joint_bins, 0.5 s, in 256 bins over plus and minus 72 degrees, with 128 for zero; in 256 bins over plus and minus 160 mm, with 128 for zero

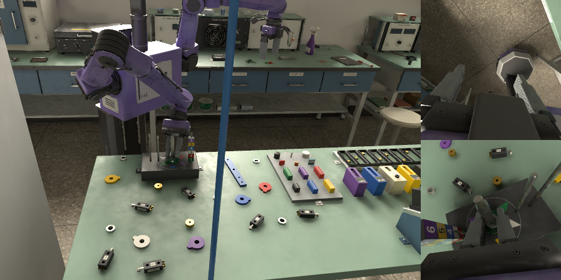R joints 134 15 48 129 58 103 123, 410 -175 69, 39 -59 -71, -84 -55 -1, 24. L joints 166 -14 -42 93 52 -104 -9, 418 413 325, 0 0 -100, 0 -100 0, 94. Torso joints 621. Base. Camera 1099 -852 698, -53 68 -51, 77 63 5

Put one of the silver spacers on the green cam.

128 128 128 128 129 128 127 151 128 128 128 128 128 128 128 255 128 128 128 128
